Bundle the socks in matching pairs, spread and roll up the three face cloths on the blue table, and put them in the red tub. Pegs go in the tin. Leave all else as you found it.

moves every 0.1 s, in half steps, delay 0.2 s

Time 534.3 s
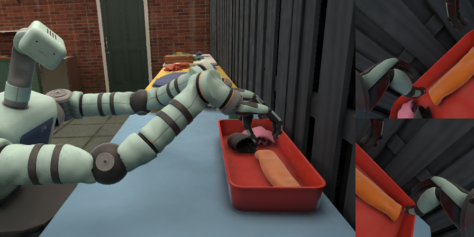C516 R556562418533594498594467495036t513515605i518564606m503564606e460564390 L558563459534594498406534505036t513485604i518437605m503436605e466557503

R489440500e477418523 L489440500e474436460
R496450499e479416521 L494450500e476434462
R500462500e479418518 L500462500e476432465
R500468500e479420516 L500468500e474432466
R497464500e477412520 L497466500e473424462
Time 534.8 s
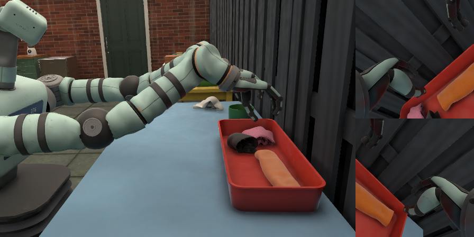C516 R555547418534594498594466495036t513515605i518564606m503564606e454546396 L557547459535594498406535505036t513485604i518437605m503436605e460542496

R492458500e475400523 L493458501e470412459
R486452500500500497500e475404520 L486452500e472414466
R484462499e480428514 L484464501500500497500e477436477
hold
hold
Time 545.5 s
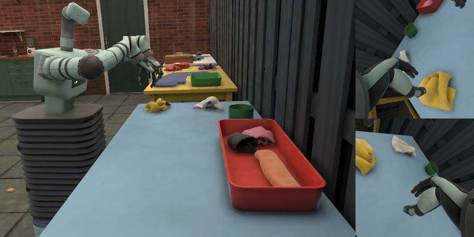C516 R463556591483599497598517514036t513515605i518563606m503564606e418526519 L467556650484599505405483527036t513485604i518437605m503436605e433526723

B497527500
B497522500
B498516499
B499510499
hold
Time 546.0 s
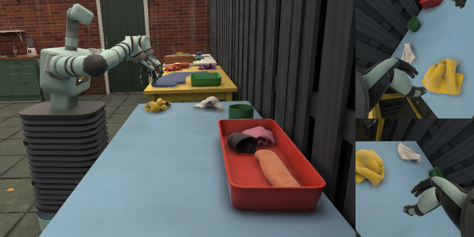C516 R462556607483598497598517513036t513515605i518563606m503564606e417526538 L466556667483599505405483527036t513485604i518437605m503436605e432526741

hold
hold
hold
hold
hold
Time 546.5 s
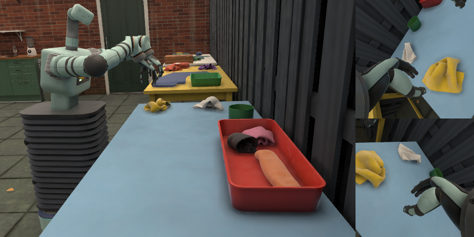C516 R462556607483598498598517513036t513515605i518563606m503564606e417526539 L466556667483598505405483527036t513485604i518437605m503436605e432526742

hold
hold
R496500504500496500500t500502500i500498500m500498500 L500498500500504500500t500502500i500498500m500499500
R494502511501490499500t500504499i500497499 L501502501499508499500m500498500
R493504518501486499500t500502500i500499500 L504504501499512499500
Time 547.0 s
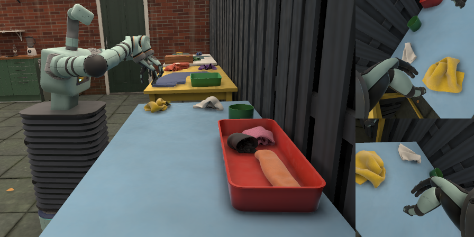C516 R462556608483598497597517514036t513515605i518563606m503564606e417526539 L466556667483598505406483528036t513485604i518437605m503436605e432526742

R492506523500482497500 L504506501500516497500
R489508528501476496500 L507510501499520496500
R487512533503470497500 L508512503497522497500
R487514533503468497500 L508514503497524497500
R489514534503468497500 L510514501497526497500
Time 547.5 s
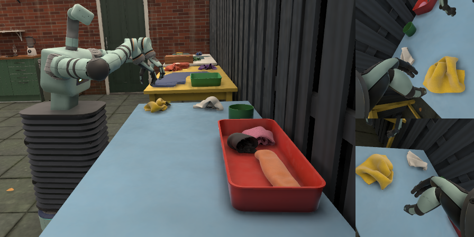C516 R460559614486599496594515532032t513517605i518562606m503562605e418530540 L469559668486599506410485542040t513487604i518435605m503434605e432531743

R487514533501470499500 L510514501497526497500
R489514531501470496500 L510514501499526496500
R489516531501468496500 L508514503499526496500
R489516531503468497500e506542520 L508516503499524499500
R490516530503470497500e504544521 L508518500499524499500
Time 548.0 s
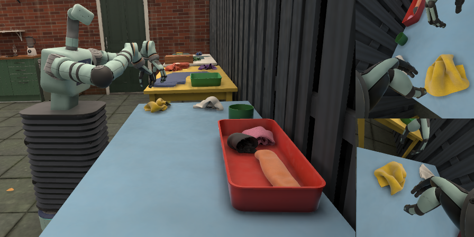C516 R458564623490599493580512558032t513517605i518562606m503562605e421538544 L472564668491599507423488563040t513487604i518435605m503434605e430539744

R492518528503470497500 L508516500499526496500
R492518528503468497500 L510516501497526497500
R493518527503468497500 L510518501497526497500e499534490
R493518527504470499500 L508518500497526497500e497534489
R492518525503470500500 L508518500496526499500
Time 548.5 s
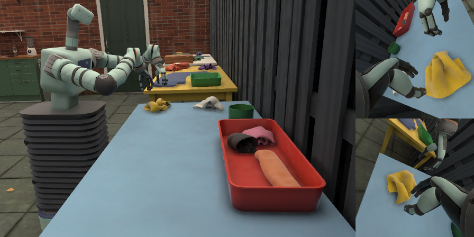C516 R456569631495600493559508580032t513517605i518562606m503562605e422548549 L475569669494600507441491580040t513487604i518435605m503434605e429546744

R492518525504468499500 L508518500496528499500
R493520524504470499500 L508520503497528497500
R493520524504470499500 L508520500499528499500
R494522523504468499500 L508522500497526500500
R494522523503468500500 L508522500496526499500
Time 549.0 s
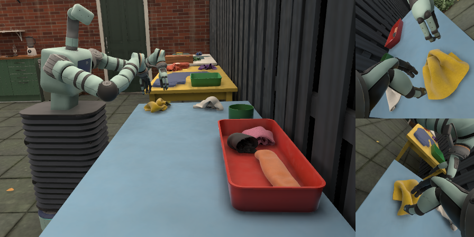C516 R455575639498600495533505594032t513517605i518562606m503562605e422555555 L479575669498600505464495593040t513487604i518435605m503434605e428553742

R494522523503470500500 L510520501497528497500
R494522523504470499500 L508522500497528497500
R496522521503470497500 L508522500497526500500
R496520518503474497500e500522528 L507518499499524499500
R497516514503478500500e499520524 L504514499499520499500
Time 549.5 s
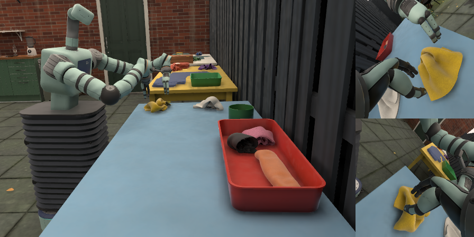C516 R454582645499600498503502600032t513517605i518562606m503562605e423561562 L482582669499600501490498599040t513487604i518435605m503434605e429558737

R497510508503484500500 L503510500499514499500
R497504506501490499500 L503506500499508499500
R497502503
hold
hold
